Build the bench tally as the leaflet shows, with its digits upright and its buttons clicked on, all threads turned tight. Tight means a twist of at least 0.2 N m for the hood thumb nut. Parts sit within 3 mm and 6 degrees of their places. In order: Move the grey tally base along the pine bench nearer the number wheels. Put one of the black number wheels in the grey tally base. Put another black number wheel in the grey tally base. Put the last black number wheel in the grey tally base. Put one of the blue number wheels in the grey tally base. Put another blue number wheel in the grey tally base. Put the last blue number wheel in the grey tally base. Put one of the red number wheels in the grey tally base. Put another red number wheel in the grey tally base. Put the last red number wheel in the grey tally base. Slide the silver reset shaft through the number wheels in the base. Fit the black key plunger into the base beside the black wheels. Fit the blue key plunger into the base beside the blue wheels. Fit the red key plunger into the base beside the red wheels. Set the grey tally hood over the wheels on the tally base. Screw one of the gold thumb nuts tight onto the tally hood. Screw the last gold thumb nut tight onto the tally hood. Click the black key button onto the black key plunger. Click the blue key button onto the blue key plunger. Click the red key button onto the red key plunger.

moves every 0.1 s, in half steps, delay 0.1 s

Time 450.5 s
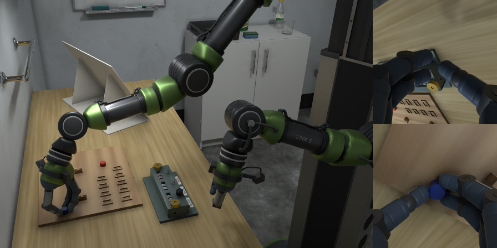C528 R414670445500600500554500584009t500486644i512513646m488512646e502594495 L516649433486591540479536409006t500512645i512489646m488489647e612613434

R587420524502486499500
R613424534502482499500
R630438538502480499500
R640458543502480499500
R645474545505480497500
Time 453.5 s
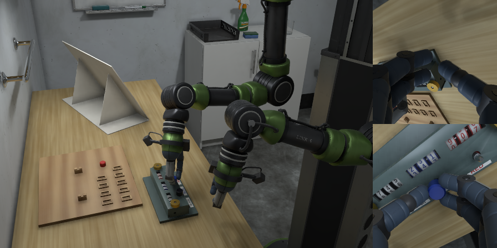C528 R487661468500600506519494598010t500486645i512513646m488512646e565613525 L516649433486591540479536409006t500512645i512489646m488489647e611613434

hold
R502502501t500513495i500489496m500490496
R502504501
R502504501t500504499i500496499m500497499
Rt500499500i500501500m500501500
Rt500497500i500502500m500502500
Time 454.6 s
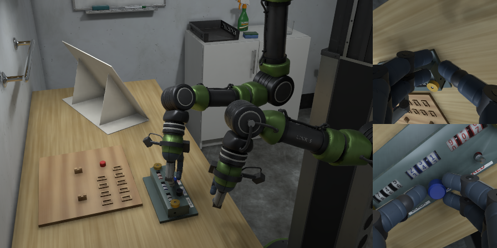C528 R487662468500600506519494598018t500482645i512517647m488517646e565613525 L516649433486591540479536409006t500512645i512489646m488489647e611613434

hold
Ri500501500
Rt500499500
hold
R502494501
R502486501
R502476501
R502470501t500503500i500496500m500496500
R503474505494500500500i500495500m500495500
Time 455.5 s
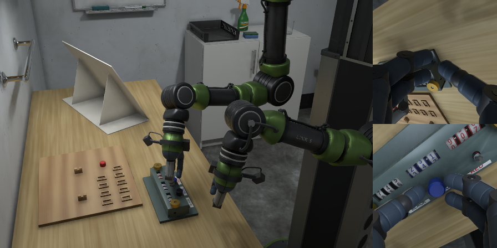C528 R487659468500600506519494598020t500481645i512518647m488518646e565613525 L516649433486591540479536409006t500512645i512489646m488489647e611613434

R504484509487500501500t500504500i500495500
Rt500504501i500495500m500495500
Rt500504501i500495500m500495500
Rt500504500i500495500m500495500
Rt500506500i500495500m500495500
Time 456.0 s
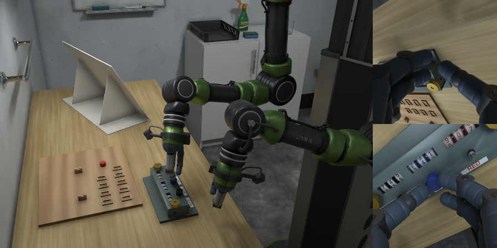C528 R488657469500600501519499598008t500486646i512511647m488512647e567613526 L516649434486591540479536409006t500512645i512489646m488489647e611613434

Rt500506500i500495500m500495500
Rt500505500i500495500m500495500
R502504501t500503499i500497499m500498499
R502510501t500510495i500491496m500492496
R502514501t500518490i500485493m500486493
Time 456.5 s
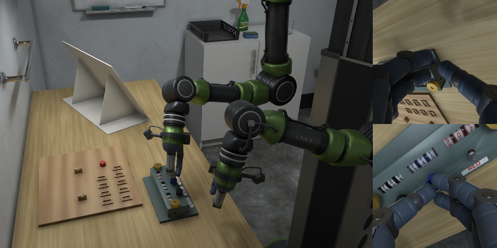C528 R488657469500600500519500598000t500493645i512504646m488505646e567613526 L516649433486591540479536409006t500512645i512489646m488489647e611613434

R502516501t500523486i500482490m500482491
R502516501t500516491i500487493m500487494
R504518501t500514492i500489494
R502522501t500518489i500485492m500485492
R502524501
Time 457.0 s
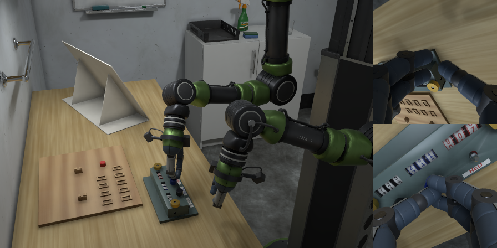C528 R488659469500600500519500598000t500498643i512501644m488501644e567613526 L516649434486591540479536409006t500512645i512489646m488489647e611612434

hold
hold
R504512501
R504500501501500498500
R504490501
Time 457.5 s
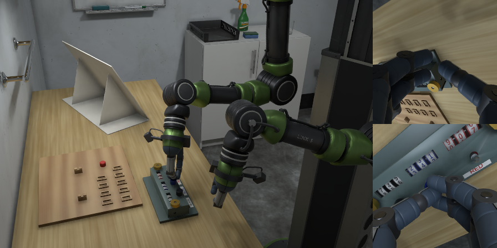C528 R487659469500600500519500598000t500499642i512501644m488501644e567613526 L517649434486591540479536409006t500512645i512489646m488489647e611613434

R504482501
R502482501
hold
hold
hold
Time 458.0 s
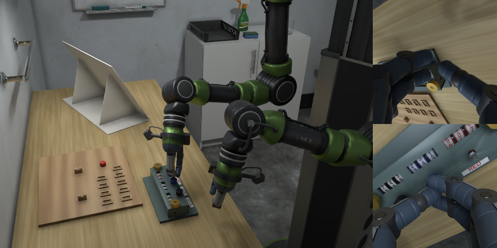C528 R488657469500600500519500598000t500499642i512501645m488501644e567613526 L516649433486591540479536409006t500512645i512489646m488489647e611613434

R502498501
hold
R502498499
R501498496t500509494i500493496m500493496
R502500492t500493500i500508500m500508500
R502500494t500482503i500516502m500517502
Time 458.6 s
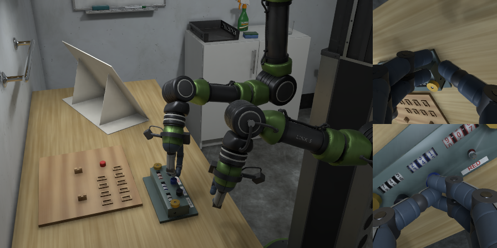C528 R488657469500600500519500598000t500498642i512502645m488502644e567613526 L516649433486591540479536409006t500512645i512489646m488489647e611613434

R501500496t500481503i500518502m500518502
Rt500486502m500513502
Rt500494501m500506501
Ri500502500
hold
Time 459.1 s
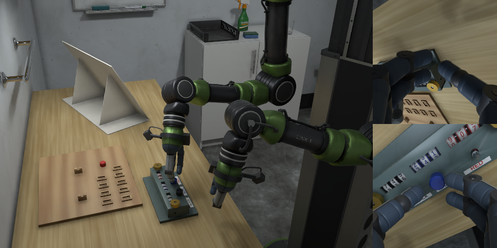C528 R487657468500600500519500598024t500479645i512520647m488520647e566613526 L516649433486591540479536409006t500512645i512489646m488489647e611613434

R502508501t500501500
R502518501i500499500m500499500
R502528501
R502528501
R502522501
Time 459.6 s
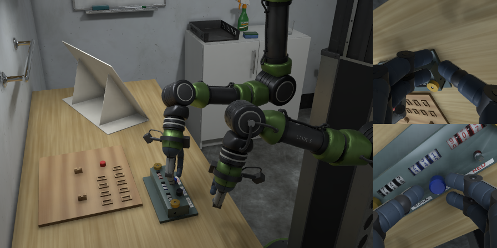C528 R487661468500600500519500598023t500479645i512519646m488519647e566613526 L516649433486591540479536409006t500512645i512489646m488489647e611613434

hold
hold
Rt500504500i500496500m500496500
Ri500495500m500495500
Rt500504500m500495500
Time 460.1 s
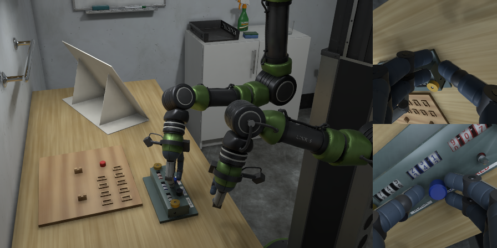C528 R487662468500600500519500598017t500482645i512516647m488516647e567613526 L516649433486591540479536409006t500512645i512489646m488489647e611613434

Rt500504500i500495500m500495500
Rt500504500i500495500m500495500
Rt500502500i500501500m500499500
Rt500504498i500497498m500497498
Rt500509496i500493497m500493497
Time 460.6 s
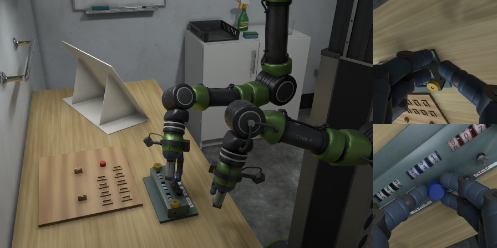C528 R487662468500600500519500598012t500485645i512515647m488513647e567613526 L516649433486591540479536409006t500512645i512489646m488489647e611613434

Rt500512495i500489496m500490496
hold
hold
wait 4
R502496501
R502494501
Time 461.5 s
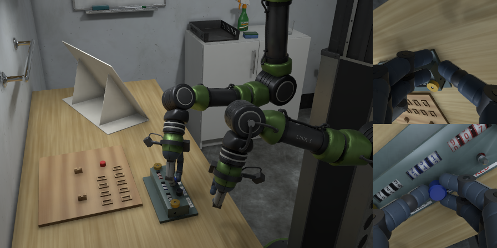C528 R487662468500600500519500598009t500487644i512513646m488512646e567613526 L516649433486591540479536409006t500512645i512489646m488489647e611613434

R502492501
hold
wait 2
R502498501
hold
hold
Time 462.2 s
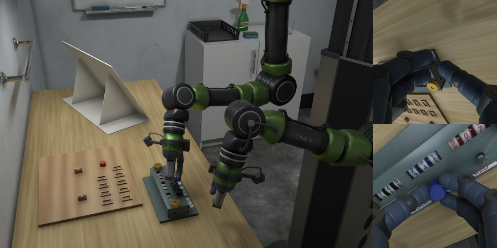C528 R487662468500600500519500598009t500487645i512513646m488512646e567613526 L516649434486591540479536409006t500512645i512489646m488489647e611613434

hold
R502498501
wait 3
Rt500507497i500493497m500494497
R502496501t500502499i500498499m500498499
R502494499t500499500i500501500m500501500
Rt500498500i500502500m500502500
R502494501t500497500i500503500m500503500
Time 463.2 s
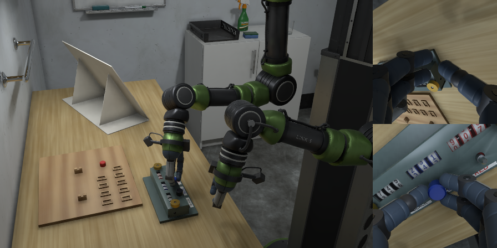C528 R487662468500600500519500598011t500485645i512514646m488513646e567613526 L516649433486591540479536409006t500512645i512489646m488489647e611613434

Ri500503500m500503500
hold
Rm500503500
Rt500499500i500501500
Rt500498500
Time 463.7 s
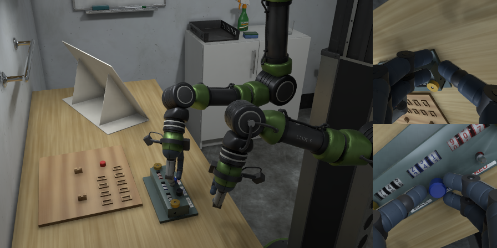C528 R487661468500600500519500598018t500482645i512518647m488517646e567613526 L516649433486591540479536409006t500512645i512489646m488489647e611613434

R502498501t500498501
R502494501
R499486502i500501500m500501500
R488476507500502500500
R470468519500506500500
R438468537500512500500
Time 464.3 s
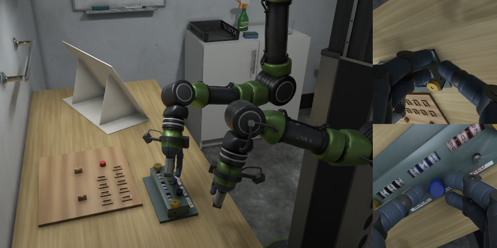C528 R486658469500600500520500598021t500480646i512519647m488519646e566613525 L516649433486591540479536409006t500512645i512489646m488489647e611613434

R408472555500516500500
R386480568500520500500
R378486574500524500500
R373492575499524502500
R373496577501524502500
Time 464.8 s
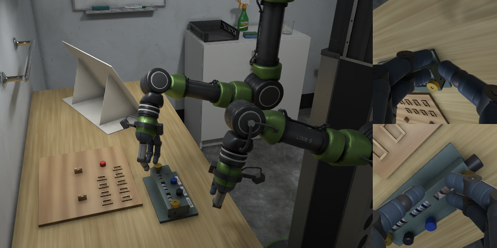C528 R464655481501600499533501594021t500480646i512519647m488519646e552614519 L516649433486591540479536409006t500512645i512489646m488489647e611613434

R373502577501524502500
R375506577502524501500
R376518573502524501500
R383528571502522501500
R400534561501520502500
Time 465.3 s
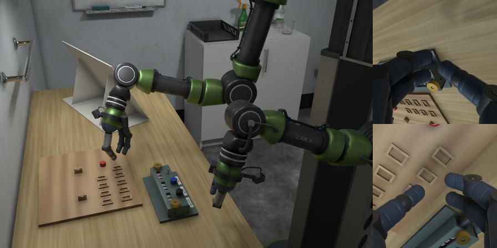C528 R438658496501600500548500588022t500480646i512519647m488519646e532611518 L516649434486591540479536409006t500512645i512489646m488489647e611613434

R423532547501516502500
R455520529
R479508515
R495502505
hold
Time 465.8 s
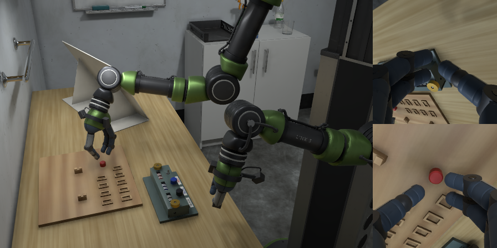C528 R428662503500600500554500584022t500480646i512519647m488519646e524609519 L516649434486591540479536409006t500512645i512489646m488489647e612613434

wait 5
R504496499
hold
hold
hold
R502516499
R503534497
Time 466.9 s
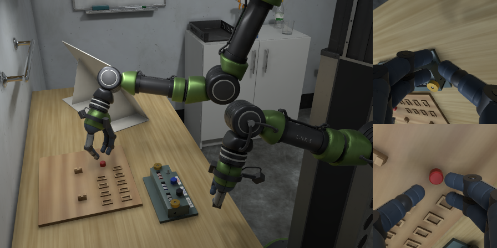C528 R428662502500600500554500584022t500480646i512519647m488519646e524609519 L516649434486591540479536409006t500512645i512489646m488489647e612613434

R503548497
R504550499
R504536499
hold
hold
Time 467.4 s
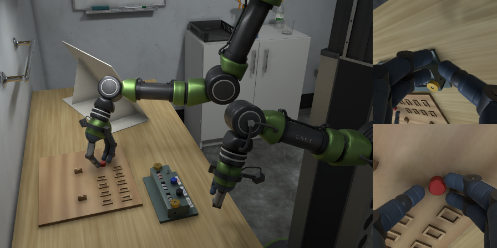C528 R428670502500600500554500584022t500480646i512519647m488519646e524609519 L516649434486591540479536409006t500512645i512489646m488489647e611613434

R502500501t500505500i500496500m500496500
Rt500506500i500495500
Ri500495500m500495500
R502500501t500506500i500495500m500495500
Rt500501500i500499500m500495500
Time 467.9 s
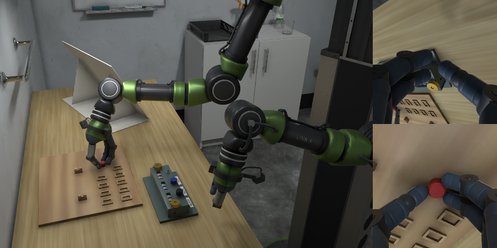C528 R428671502500600500554500584013t500485646i512515647m488515646e524609519 L516649434486591540479536409006t500512645i512489646m488489647e611613434

Rm500495500
Rt500505498i500495498m500498499
Rt500510496i500491497m500496498
Rt500515494i500488496m500492496
Rt500514494m500491496
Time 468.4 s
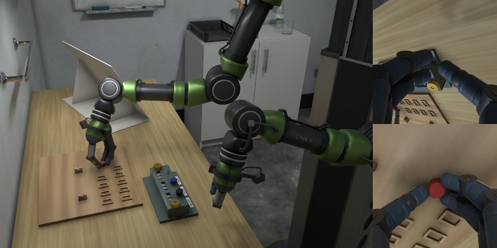C528 R428671502500600500554500584010t500487645i512514647m488512647e524609519 L516649434486591540479536409006t500512645i512489646m488489647e611613434

Ri500489496
hold
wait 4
R504496499
R511480497500496500500
R525460490500492500500
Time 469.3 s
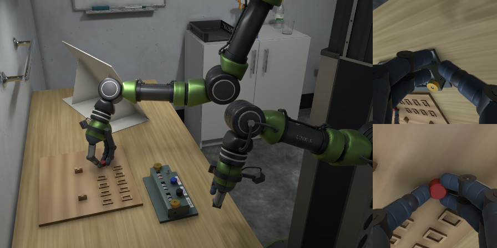C528 R428671502500600500554500584008t500488645i512514647m488512646e524609519 L516649434486591540479536409006t500512645i512489646m488489647e611613434

R549436482500482500500
R574424473502472501500
R597426465502464499500
R615438459502462499500
R625456454502460499500
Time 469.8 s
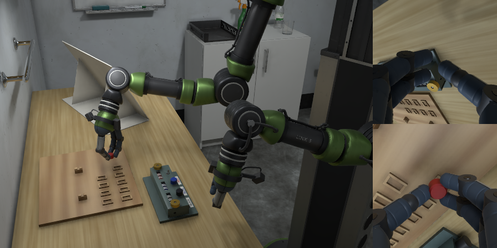C528 R440659497500600501540499592008t500488645i512514647m488512646e535612518 L516649434486591540479536409006t500512645i512489646m488489647e612613434

R631472454502460499500
R634484452503460497500
R634492450503460497500
R634500450502460499500
R629504453502462499500t500511495i500488495m500491496
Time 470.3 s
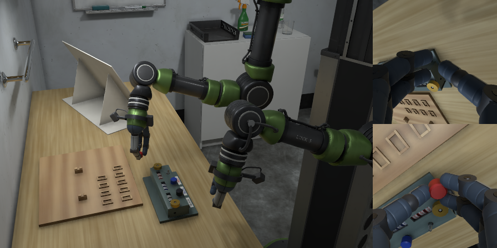C528 R466654488500600504514497599008t500488645i512514647m488512646e554614519 L516649434486591540479536409006t500512645i512489646m488489647e611613434

R611508460502468499500
R587508470501476498500
R557508481501484498500
R532504488
hold
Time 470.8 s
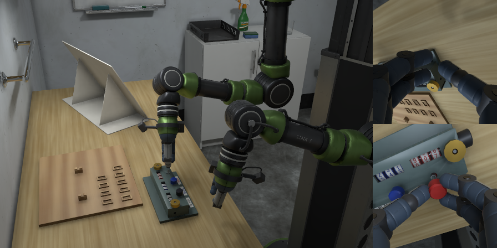C528 R485656481499600505495495600008t500487645i512514646m488512646e565613523 L516649433486591540479536409006t500512645i512489646m488489647e611613434

R507500498
hold
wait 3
R501500502
hold
hold
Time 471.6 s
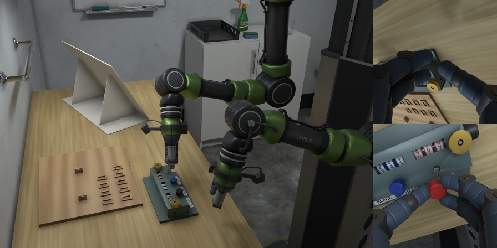C528 R486656481500600505494495600008t500487645i512514646m488512646e565613523 L516649433486591540479536409006t500512645i512489646m488489647e611613434

hold
R496508501505498497500
R488516499507498496500
R486516498510498494500
R488512499
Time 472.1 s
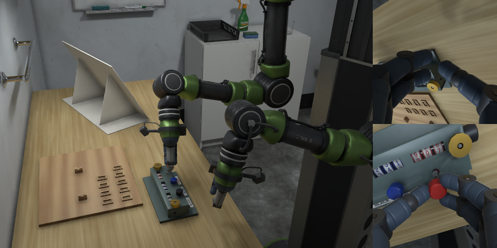C528 R484658481502600508493492599008t500487645i512514646m488512646e563613522 L516649434486591540479536409006t500512645i512489646m488489647e611613434

R494508500
R499508502
R502508501
R502510501
hold
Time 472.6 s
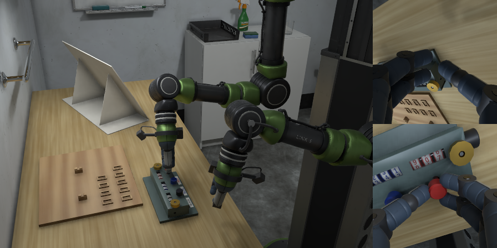C528 R483660481503599510493491599008t500487645i512514646m488512646e561613522 L516649434486591540479536409006t500512645i512489646m488489647e611613434

hold
hold
R502500501
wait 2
R502502501t500517493i500483493m500486494
R502504501t500516493i500485494m500487495
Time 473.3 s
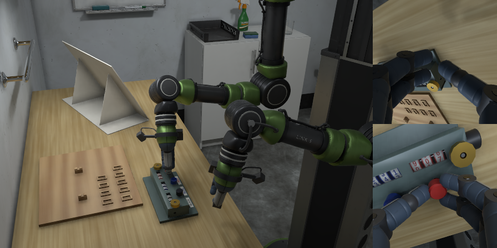C528 R483661481503600510493491599008t500488645i512514646m488511646e561613522 L516649434486591540479536409006t500512645i512489646m488489647e611613434

R502504501t500505498i500495498m500496498
Rt500499500i500501500m500501500
Rt500497500i500502500m500503500
R502500501t500497500i500503500m500503500
Rt500497500i500503500m500503500
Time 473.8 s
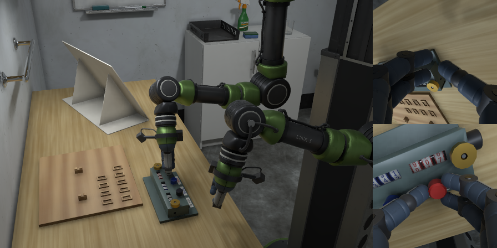C528 R483662481503600510493491599013t500485645i512516647m488514646e561613522 L516649433486591540479536409006t500512645i512489646m488489647e611613434

Ri500503500m500503500
Rt500498500
Rt500498500i500501500m500502500
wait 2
Rm500501501
hold
R502492501
R502486501t500499500
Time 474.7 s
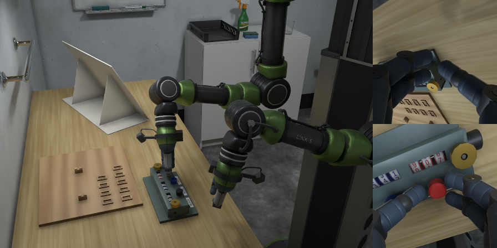C528 R483661481503600510493491599020t500481645i512519647m488518647e561613522 L516649433486591540479536409006t500512645i512489646m488489647e611613434

R502476501
R502470501t500503501i500495500m500495500
R501474504489500503500m500494500
R501484511480500505500t500505500i500494500m500494500
R503492511482500505500t500506500i500494500m500494500
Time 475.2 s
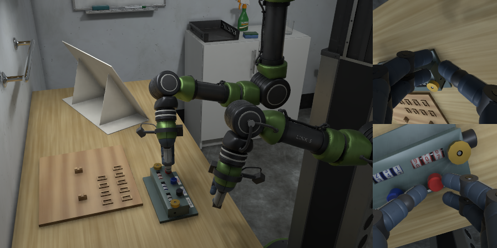C528 R483657481501600505493495600013t500484646i512514647m488513647e562613522 L516649433486591540479536409006t500512645i512489646m488489647e611613434

Rt500506500i500494500m500494500
Rt500506500i500494500m500494500
R502500501498500501500t500506500i500494500m500494500
Rt500502499i500499499m500498499
Rt500508496i500494497m500493497
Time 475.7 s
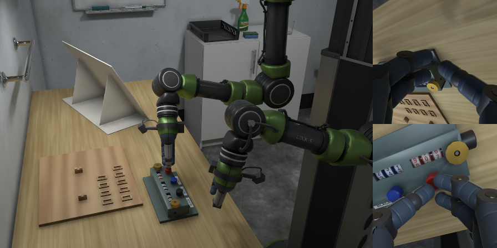C528 R483657482500600500493500600000t500492646i512507647m488506647e565613522 L516649433486591540479536409006t500512645i512489646m488489647e611613434

R502504501t500515492i500488494m500487494
R502510501t500522488i500482492m500482491
R502514501t500518490i500485493m500484492
R502516501t500511494i500491496m500490495
R502516501t500504498i500497498m500496498
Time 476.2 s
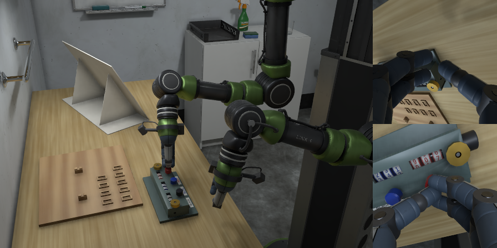C528 R483659482500600500493500600000t500498643i512502645m488501645e565613522 L516649434486591540479536409006t500512645i512489646m488489647e611613434

R502518501t500498501i500502501m500501501
R502522501t500502499i500499500m500499500
R502524501t500511494i500492496m500492496
Rt500519489i500485492m500485492
R502522501m500484492
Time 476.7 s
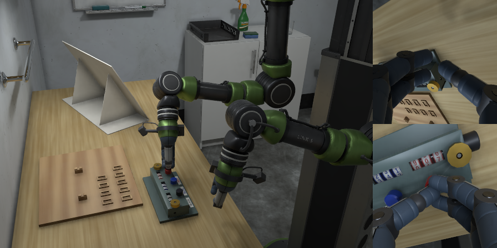C528 R483659482499600499493500600000t500497642i512502644m488501644e565613522 L517649434486591540479536409006t500512645i512489646m488489647e611612434

R502512501i500485493m500485493
R502500501
R502488499
R502482499
R502482499
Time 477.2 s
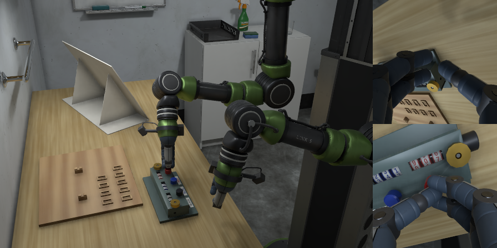C528 R483659482500600500493500600000t500499642i512501644m488501644e565613522 L516649433486591540479536409006t500512645i512489646m488489647e611613434

R504484501500500500500m500485492
Rt500517490
hold
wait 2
R501500496t500513492i500489494m500489494
R502500494t500500498i500501499m500501499
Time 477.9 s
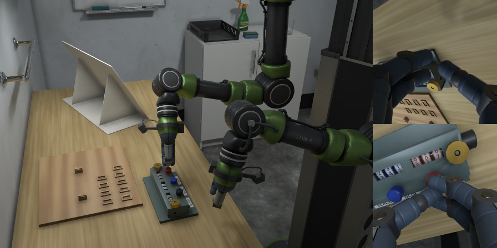C528 R483657482500600500493500600000t500499642i512501644m488501644e564613522 L516649433486591540479536409006t500512645i512489646m488489647e611613434

R502500494t500485502i500514502m500515502
Rt500480503i500518502m500517502
Rm500517502
Rt500491502i500509501
Rm500504501
